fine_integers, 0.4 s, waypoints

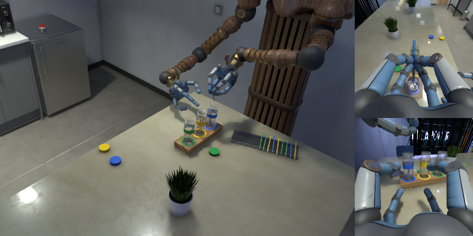R 644 -175 129, 28 96 0, 68 -20 -70, 97, tips 0 -58 179, 59 0 179, 0 58 179, -59 -1 179. L 684 -19 272, 91 4 -41, 32 -70 64, 7, tips 0 14 177, 14 0 177, 2 -13 177, -13 1 177. Base. Camera 1910 758 1123, -63 -51 -58, -66 75 6
64412,-17520,12885,-15796,-4076,-8430,9730,0,-5847,17878,5884,-4,17865,31,5843,17905,-5873,-51,17883,68351,-1877,27190,21577,9372,14166,747,0,1417,17683,1407,-25,17651,177,-1289,17654,-1266,111,17672,0,0,0

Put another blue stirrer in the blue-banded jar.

64425,-17546,12872,-15799,-4078,-8428,9769,0,-5902,17824,5874,47,17791,44,5914,17909,-5862,-43,17890,68894,-1868,25453,21606,9316,14022,0,100,887,17373,510,638,17152,-417,-506,17188,-456,-582,17182,3,0,-2
